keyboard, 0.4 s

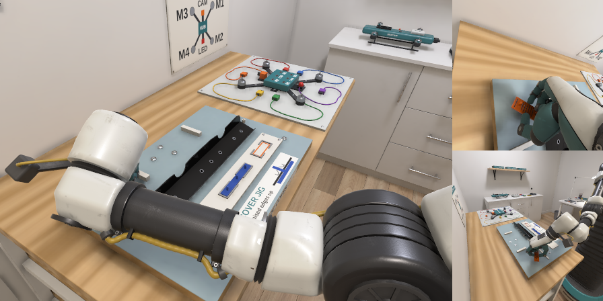R -193 407 370, -4 100 -1, -39 0 92, 10, tips 18 29 107, 18 64 108, 6 44 70, -10 40 62, -21 39 56. Base. Camera 459, 2 61 80, 100 -4 0

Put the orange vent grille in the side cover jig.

> d72 r16 w49 i1 q9 x10 index 0 -1 0 middle 0 0 -4 ring 0 1 -3 little 0 1 -3
